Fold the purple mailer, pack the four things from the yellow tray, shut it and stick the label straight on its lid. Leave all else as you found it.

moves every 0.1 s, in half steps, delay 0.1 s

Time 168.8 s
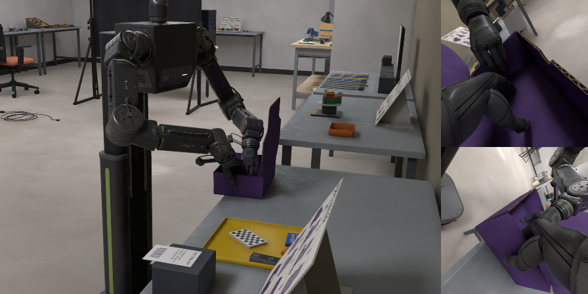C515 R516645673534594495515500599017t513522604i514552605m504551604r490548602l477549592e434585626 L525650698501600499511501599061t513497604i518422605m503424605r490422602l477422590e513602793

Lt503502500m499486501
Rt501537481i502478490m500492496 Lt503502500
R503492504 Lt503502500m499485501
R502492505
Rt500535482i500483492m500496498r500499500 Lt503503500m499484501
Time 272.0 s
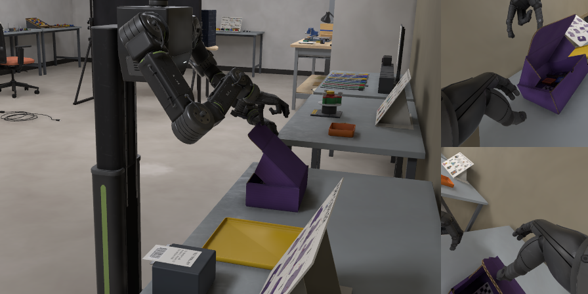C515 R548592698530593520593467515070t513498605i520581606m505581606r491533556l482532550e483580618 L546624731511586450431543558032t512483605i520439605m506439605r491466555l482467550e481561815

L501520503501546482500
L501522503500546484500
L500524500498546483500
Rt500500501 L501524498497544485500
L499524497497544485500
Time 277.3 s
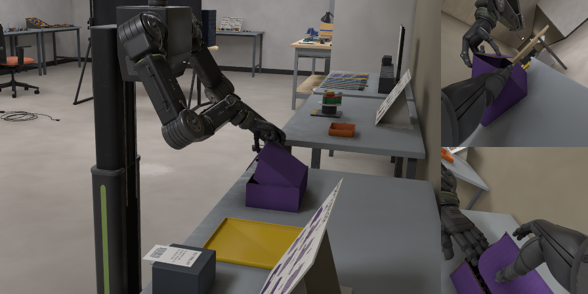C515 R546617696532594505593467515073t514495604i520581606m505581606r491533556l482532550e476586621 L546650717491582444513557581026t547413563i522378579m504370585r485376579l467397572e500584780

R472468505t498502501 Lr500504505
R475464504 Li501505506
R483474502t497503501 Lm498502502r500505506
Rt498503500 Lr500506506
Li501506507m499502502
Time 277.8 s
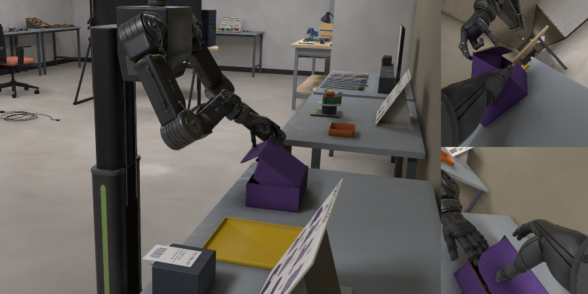C515 R542612697533594505593467515072t513497605i520581606m505581606r491533556l482532550e475586621 L546650717491582444513557581026t547413563i523378579m503371585r485377580l467397572e500584781

Rt498502499 Lm499502502r500506506
Lm499502503r500506506
L496506500r500506506
L489500503m500502502r500505506
R501500498t499502500 L484494509i500506506m500501502
L479490521r501505506e476498530
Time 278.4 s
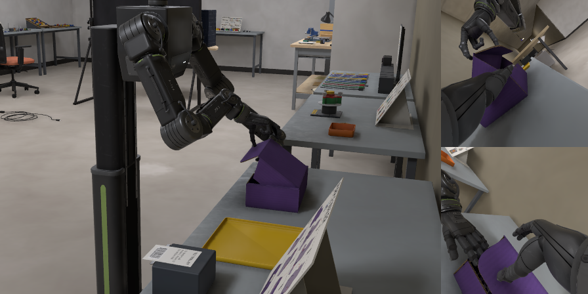C515 R542611697533594505593467515071t512497604i520581606m505581606r491533556l482532550e475586621 L545649717491582444513557581025t547413563i522379581m503372587r484379582l467397572e500584781

L483488534i501505505
L494488547m501503503r503504504
Rt500502501 L509486550504500500500i501503503m501500499r503503503
L524478536514494499500i500499499m501500499
L534470517529488498500i500496496m500497496r500497497
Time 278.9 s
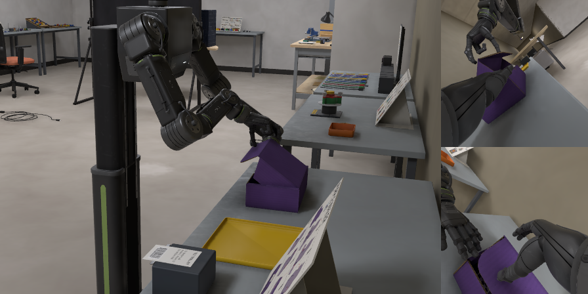C515 R542611697533594505593467515071t511498604i520581606m505581606r491533556l482532550e475586621 L545647725491583445513555582021t547413563i523385587m504375590r486383587l467397572e497582787

L537464502538482498500i500495495r499496496
L539462496542480498500r499496496
L537460495542480498500
Rt501502501 L539462492543480496500
L533474482540482497500
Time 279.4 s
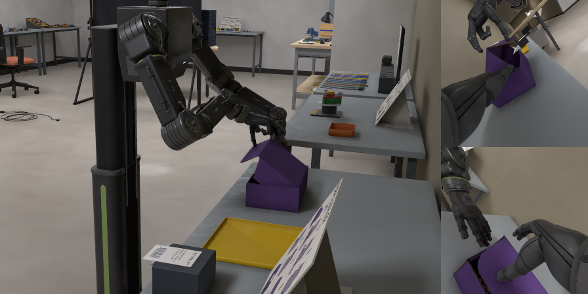C515 R542611697533594505593467515071t512498605i520581606m505581606r491533556l482532550e475586621 L553640727498595470502530595023t547413563i523380582m504374589r486379582l467397572e500575795

Rt502502500 L526486473536484497500
L514506474523488499500
L507520483
L501534498m500498497
Rt501501500 L499540506m500499498
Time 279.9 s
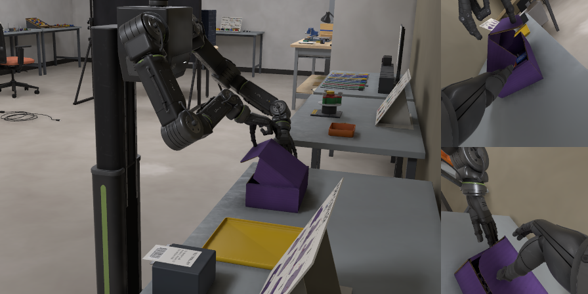C515 R542611697533594505593467515070t513499605i520581606m505581606r491533556l482532550e475586621 L558639724501599489493511599025t547413563i523379581m504371585r486378582l467397572e506570795

Rt501500500 L497534505
Lm499502503
Rt501499500 Li500503503
Lm498506507
Rt500499500 Li500504505m498507509
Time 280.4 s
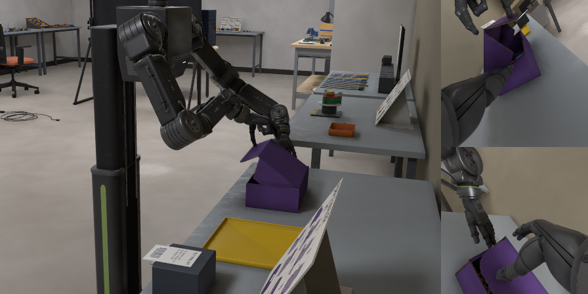C515 R542611697533594505593467515070t513498604i520581606m505581606r491533556l482532550e475586621 L558643725501599485493515599030t547413563i522376577m505364576r486378582l467397572e505572794

Li500503504m498508510
R501504494 Li500504505m498509511
R508514486501500498500e500496491 Li500505506m498510511
R516524484t499500500e500496491 Lm498510511
R523528483501502498500e501496494 L498514499i500505506
R527528488t497501500e503496499 Li501505506m498513514
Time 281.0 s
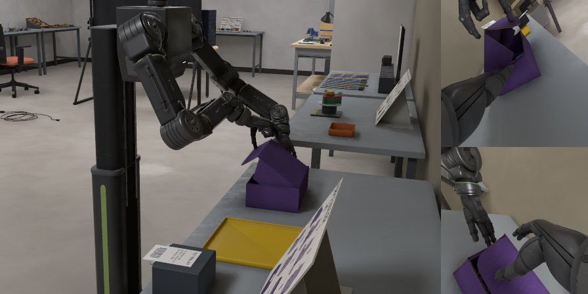C515 R543614695533594506593466515072t515497604i520581606m505581606r491533556l482532550e475586620 L558643724501599485493515599029t547413563i522377578m504365577r486378582l467397572e505572794

R529530489t496501500e506498501 Lm498515515
R532528488 Li501506507m498516517
R535524487t495503501 Li501507508m498517517
R530516487t494505501 Lm499515516
R521508491t493506501 Lm499515516
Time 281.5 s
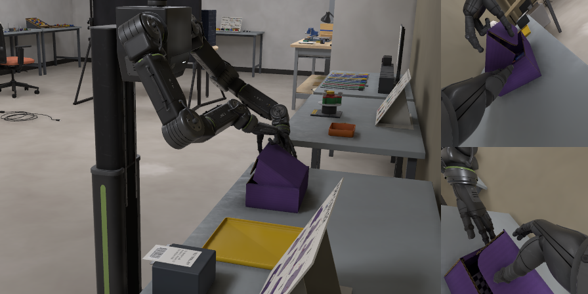C515 R549619694533594505593466514075t515493604i520581606m505581606r491533556l482532550e477585620 L558642724502599485493515599027t547413563i522378580m503367579r486378582l467397572e505572794

R510504494t493507501 Lm499515517
Rt493508501 Lm499516517
Li500507507m499516517
Rt494508501 Lm499517518
Rt494508500 Lm499518518
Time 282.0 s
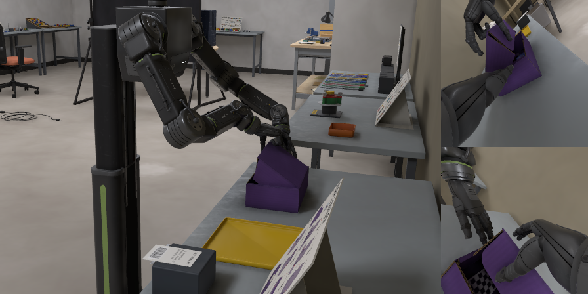C515 R551620693534594505593466514073t513496605i520581606m505581606r491533556l482532550e477585620 L558642724502599484493516598027t547413563i522379581m503368580r486378582l467397572e505572794

hold
Lm500517517
Lm500518517
Rt496505500 Lm500518518
R502504496 Lm500519518
R503514495499498497500t497504500
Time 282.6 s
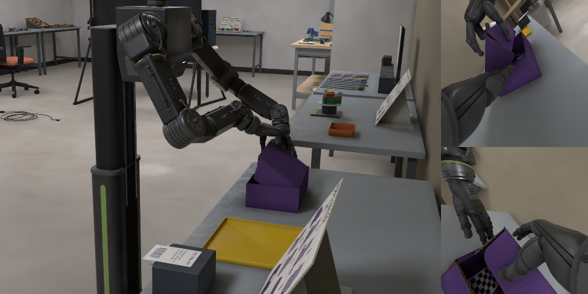C515 R551620693534594505593466514070t511499604i520581606m505581606r491533556l482532550e477585620 L558642724502599484493516598026t547413563i522380581m503368581r486378582l467397572e505572794

R501526494 Lm500521519
R499536493t498503501 Li500504505m501520518
R496540495 Li500504504m501521518
R495542497t499503501
R494540499r501500500 Li500504504
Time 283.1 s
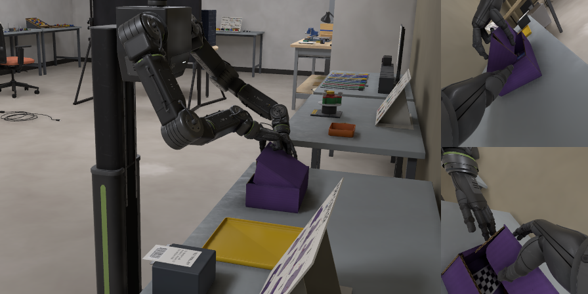C515 R551624693534594505593465515071t511498605i520581606m505581606r491534555l482532550e476586621 L558642724502599484493516598025t547413563i523381583m503370584r486378582l467397572e505572794

R496530500t499504500 Li500503503m502522518
Rt500503500
Rt500507501i500495501m500496500l500501499 Lm502522518
Rt500509501i500494501m500495500r499500498l501500498 Li500502502m502522518
R502506496
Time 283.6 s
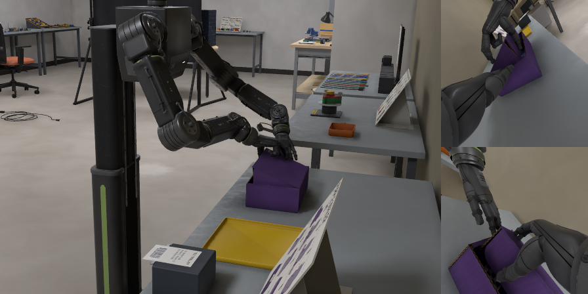C515 R549629693536593505592464515074t512496604i520584605m505582605r492534555l482533550e474587622 L558642724502599484492516598024t547413563i523381583m502370585r486378582l467397572e505572794

Rr500500497l501500498 Li500501501m503523518
Rt499508501l500500498
Rr500500498l500500498 Li499500500m503523519
R502506496498498512500t499505501i501496501m500497500r500500498l500500498 Lm503524519
R505506496495498525500t498504501i501497501r500501498l500501499e533482498 Li499500500
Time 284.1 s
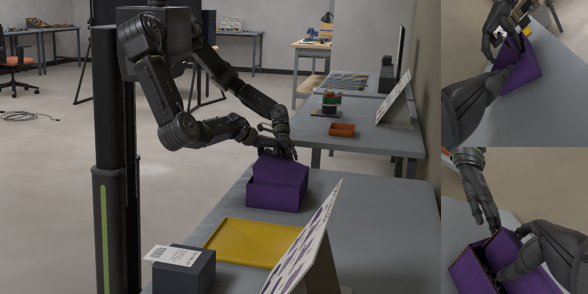C515 R549629693536593505592464515072t512497604i519583605m505582605r492534552l482533547e473588622 L558642724502599484492517598025t547413563i523381583m503370584r486378582l467397572e505572794

R505508496493496537500t498503501r500501499
R507510495493494546500t497507501i500495501m501495501 Li500499499m503525520
R499512497493494542500t497510501i500494501 Lm504525520
R483514502496496532500t499512501m500492501
R466518508t499514502i500492502 Li500499499m504526520
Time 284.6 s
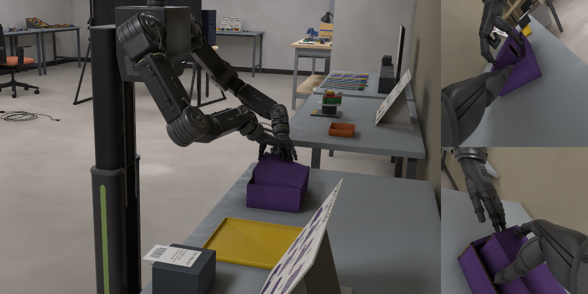C515 R549629692515599502597485517080t514493604i519586605m505586604r492534550l482534546e480584622 L558642724502599484492516598025t547413563i522380582m502370584r486378582l467397572e505572794

R453518511t499514502i500491502m501489501 Lm504526521
R454518509t498514502m501489501 Lm503527521
R460520506t499511501i500494501m501492501l500500499
R472520505t500508500i500495500r500501499l500501498
R485514503499498502500t499489498i501504498m500504500r500499505l500499504 Lm502528522
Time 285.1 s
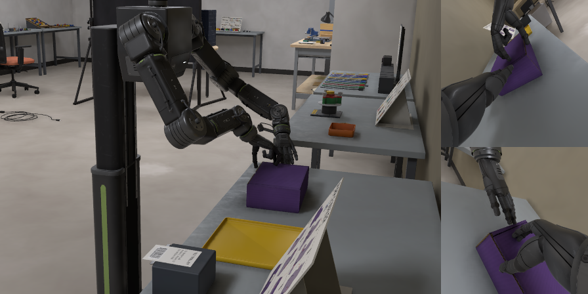C515 R541633694510600502598490518054t513510606i519577607m505577605r492534550l482534546e478585622 L559642724502599484492516598026t547413563i522379581m504369584r486378582l467397572e505572794

R493508501i501506499m500506500 Lm502529522
hold
Ri500502500m501505500
R501500498500500500500 L501500498500500500500
Rm502504501 Lm502529521
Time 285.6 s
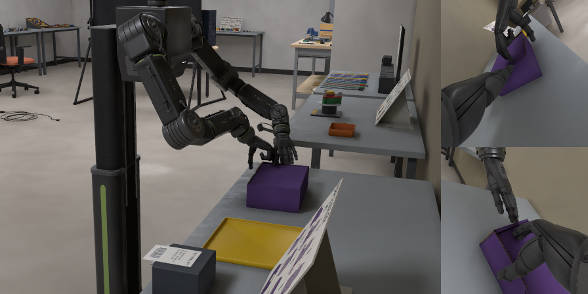C515 R539633695510599501598490519070t512498604i520581605m504580605r492533555l482533550e477586622 L558642724502599483492517598025t547413563i522379581m504370585r486378582l467397572e505572794

hold
Lm500501501
Lm498479485
Lm498477483
R495502502m500501500 Lm498485487
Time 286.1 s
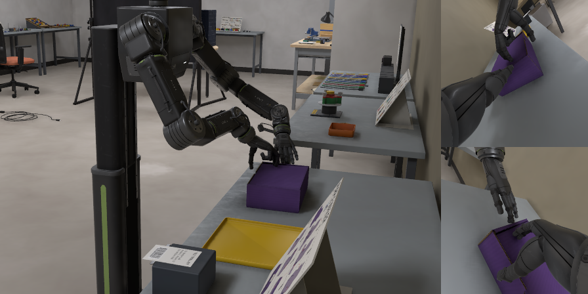C515 R540633694511599501598489519072t512498604i520581605m506583605r492533555l482533550e476586622 L559642724502599483492517598020t547413563i522379581m505382596r486378582l467397572e504572794

R493504505502500501500m500499500 Lm499493493
R493504505 Lm500497497
Lm500496496
Rm501497501 Lm500496495
Rm501496501
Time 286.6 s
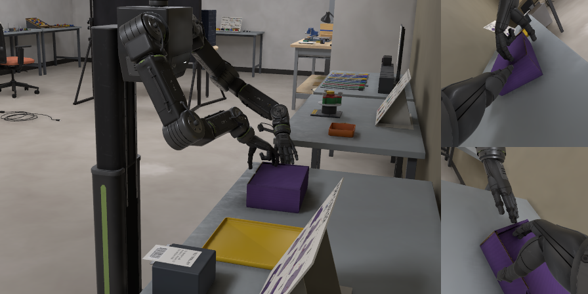C515 R539633695511599502598489518073t512498604i520581605m505585605r492533555l482533550e476586623 L559642724502599484492517598023t547413563i522379581m503374589r486378582l467397572e504572794

Rm501495501 Lm501494493
hold
R496490500t500505500i500496500 L496488498m501494493
R496454495502498501500t500511500i500490500m500490500 L491454504498500499500m501494493
R495420484506498497500t500513500i500488500m500488500 L482420513496502500500m501496494
R494408460516496488500t500513500i500488500m500489499 L460404519488504500500m500501501
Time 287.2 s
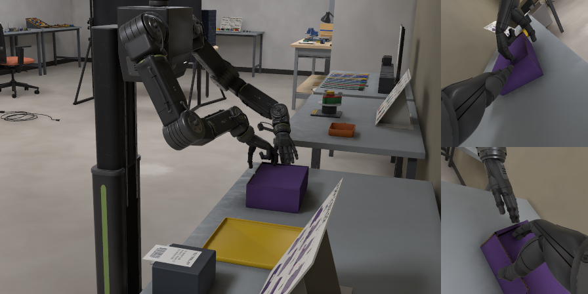C515 R539632695510599502598489518064t512502604i520577605m506580606r492533555l482533550e476586622 L559640724502599483492517598026t547413563i522379581m504369583r486378582l467397572e504571796

R491422438524494481500t500512500i500488500m500488500e464470407 L440404522482504499500m500503504
R489440421530492475500t500511500i500488500m500488500e443464393 L424410522478506499500
R487452415533492473500i500495500m500488500e429460392 L418412521477506501500
R488460414533492473500t500502500i500495500m500495500 L416416520477506501500
R490462415533492473500t500502500i500498500m500496500 L418416521477506501500
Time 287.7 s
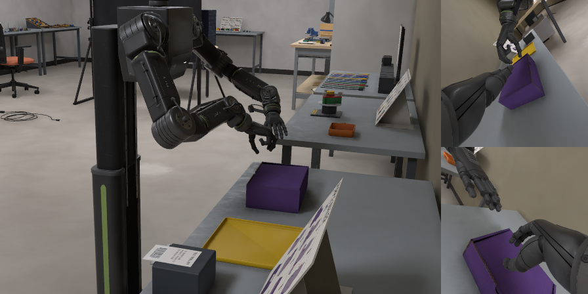C515 R538616684523596518595474519028t512520604i520559605m505561605r492533555l482533550e469580605 L547621729503596472495528596025t547413563i522379581m504371585r486378582l467397572e497559810

R490464415533490473500t501505499i499495499m500498499 L418416521475506500500
R487462415534490471500t500499500i500499500m500499500 L426424518477506501500
R487464415534490471500t500502500i500498500m500498500 L448450512
R487464415534492471500t500499501i500501501m500500501
R489466416534492471500i500501500
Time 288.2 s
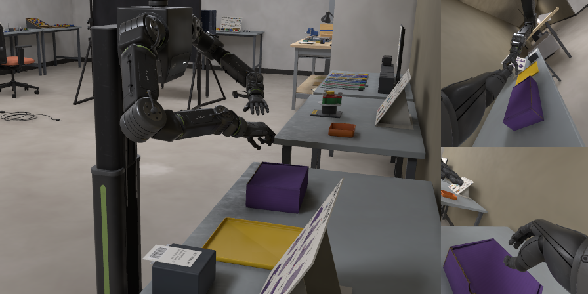C515 R537607667539582542586451516023t512521604i520556605m505557605r492533555l482533550e450572590 L532604732501591457498543590025t547413563i522379581m504371586r486378582l467397572e488543821

R490470423530492475500
R491482447519494483500
L497498501
hold
hold
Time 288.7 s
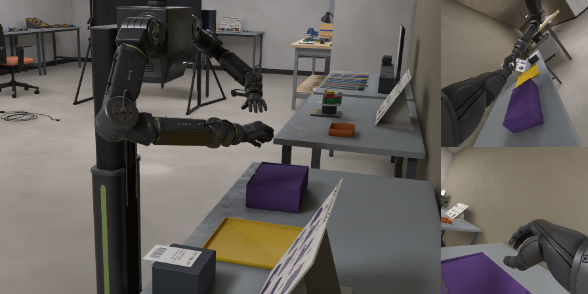C515 R536601654547567558577437510023t513522605i520557605m505557606r492533555l482533550e435572590 L531603732501590457499543590025t547413563i522379581m504371586r486378582l467397572e488542821

hold
hold
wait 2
L499500502
hold
hold
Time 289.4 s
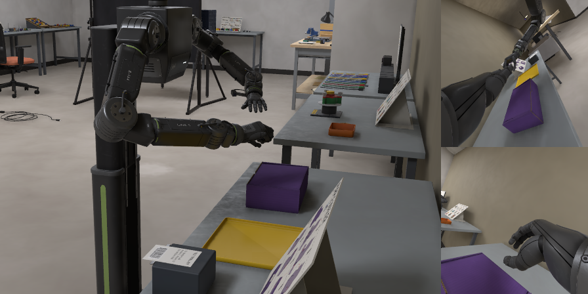C515 R536601654548566558576436510023t513522605i520557605m505557606r492533555l482533550e435573590 L531603733501590457499543590025t547413563i522379581m504371586r486378582l467397572e488542821

L497498501
hold
hold
hold
B500497497
B500489491
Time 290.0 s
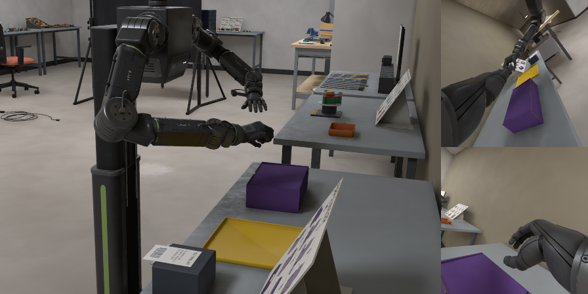C515 R536601654548566558576436510023t513522605i520557605m505557606r492533555l482533550e435573590 L531603733501590457499543590025t547413563i522379581m504371586r486378582l467397572e488542821

B499478483
R496500491 B498467474
B497457466
B496449460
R496498495501500498500 B496443454
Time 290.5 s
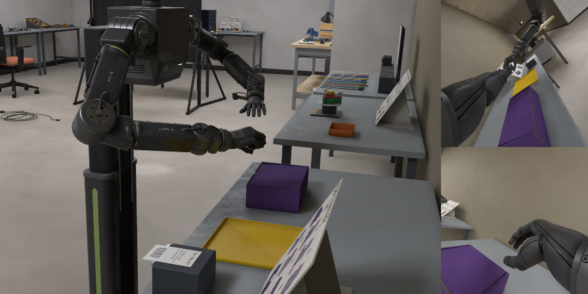C515 R527601631552566553577436503023t513522605i520557605m505557606r492533555l482533550e422572579 L529603710497590456506544590025t547413563i522379581m504371586r486378582l467397572e492542805

R497498501 B495438450
B494434447
B494432446
B494432445
B494434447
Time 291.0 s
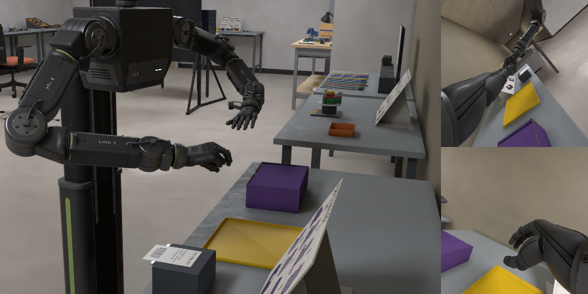C515 R501601585562566543576436489023t513522605i520557605m505557606r492533555l482533550e389573553 L517603662489590458523543587025t547413563i522379581m504371586r486378582l467397572e498542764

B495437450
B496443455
B496450460
B497459467
B498468474
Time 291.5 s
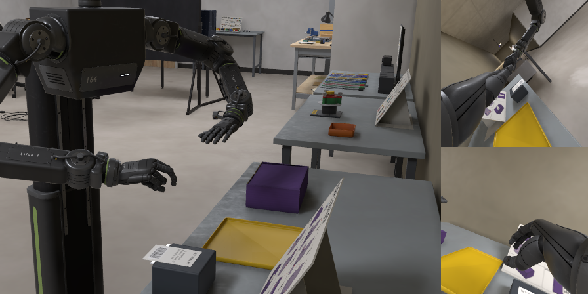C515 R470601547568566532573436476023t513522605i520557605m505557606r492533555l482533550e354573535 L498603621483590461537543582025t547413563i522379581m504371586r486378582l467397572e497542723

B499478482
B499489491
hold
hold
hold
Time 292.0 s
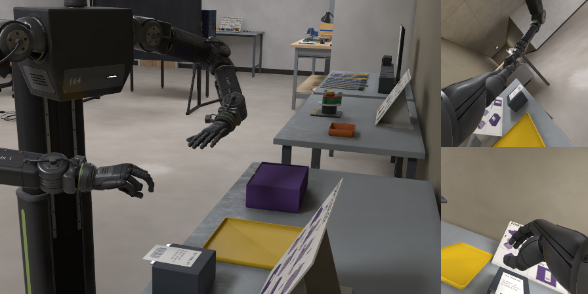C515 R461601539569566529572436473023t513522605i520557605m505557606r492533555l482533550e342573530 L493603611481590461540543581025t547413563i522379581m504371586r486378582l467397572e495542710

hold
hold
hold
hold
hold
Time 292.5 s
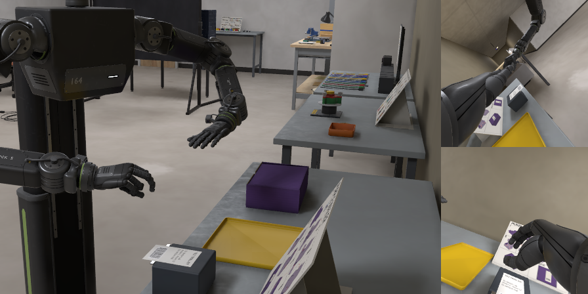C515 R461601539569566529572436473023t513522605i520557605m505557606r492533555l482533550e342573530 L493603612481590461540543581025t547413563i522379581m504371586r486378582l467397572e495542710

R480516491498500492500
R458536477495500484500
R438554468494502478500
R434556466492502477500
R452540476
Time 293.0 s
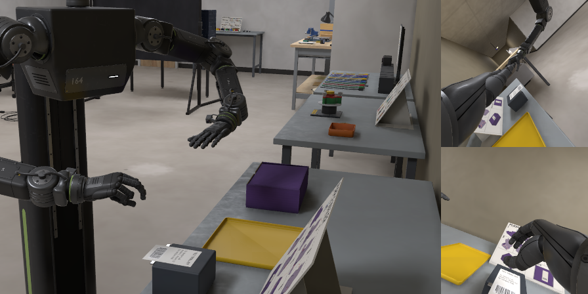C515 R455607536575560528566429475023t513522605i520557605m505557606r492533555l482533550e338577539 L493603612481590461540543581025t547413563i522379581m504371586r486378582l467397572e495542710

R473522487
hold
hold
hold
hold
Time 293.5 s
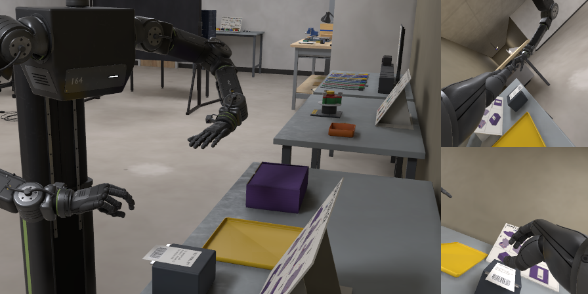C515 R451611533578557526563426476023t513522605i520557605m505557606r492533555l482533550e335581547 L493603612481590461540543581025t547413563i522379581m504371586r486378582l467397572e495542710

hold
hold
R499498502
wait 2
R506538497497500489500
R515578494494502478500
R523610492493502471500
R529614493491502470500
R545594488494500478500
